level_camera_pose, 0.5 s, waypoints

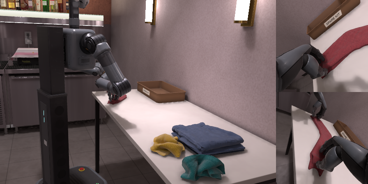R -176 537 1833, 1 100 4, 37 -4 93, 32, tips 17 23 123, 26 71 124, 6 71 124, -15 71 121. L -222 531 2123, 3 100 2, -90 3 -44, 27, tips 17 -25 124, 25 -69 125, 6 -69 125, -15 -69 121. Base. Camera 1367, 1 25 97, 100 -4 0
R456634708501600504537496593032t500500500i500500500m500500500r500500500 L445633781503600502410503456027t500500500i500500500m500500500r500500500 B500500500

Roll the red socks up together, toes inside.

R456635708501600504537496593045t500492500i500508500m500507500r500507500 L442620779507600500401507492028
